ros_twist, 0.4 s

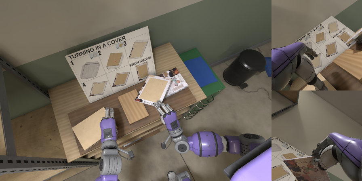R 481 -46 132, 98 9 -15, 15 1 99, 0, tips 16 40 123, 26 52 125, 6 52 125, -10 43 55. L 503 182 114, 52 -12 -85, -82 20 -53, 92, tips 15 7 125, 23 -100 126, 7 -100 125, -10 -40 66. Base. Camera 287 151 900, 36 -16 -92, -41 -91 0

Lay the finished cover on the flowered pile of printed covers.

right_twist: {linear: {x: 0.029, y: -0.057, z: 0.007}, angular: {x: 0.01, y: 0.02, z: -0.69}}
right_gripper: {position: 0.000}
right_thumb: {thumb_x: 0.000, thumb_y: 0.000, thumb_z: 0.000}
right_index: {index_x: 0.000, index_y: -0.004, index_z: -0.003}
right_middle: {middle_x: 0.000, middle_y: 0.000, middle_z: 0.000}
right_ring: {ring_x: 0.000, ring_y: 0.000, ring_z: 0.000}
left_twist: {linear: {x: 0.000, y: 0.000, z: 0.000}, angular: {x: 0.00, y: 0.00, z: 0.00}}
left_gripper: {position: 0.092}
left_thumb: {thumb_x: 0.000, thumb_y: 0.000, thumb_z: 0.000}
left_index: {index_x: 0.000, index_y: 0.000, index_z: 0.000}
left_middle: {middle_x: 0.000, middle_y: 0.000, middle_z: 0.000}
left_ring: {ring_x: 0.000, ring_y: 0.000, ring_z: 0.000}
cmd_vel: {linear: {x: 0.000, y: 0.000}, angular: {z: 0.000}}
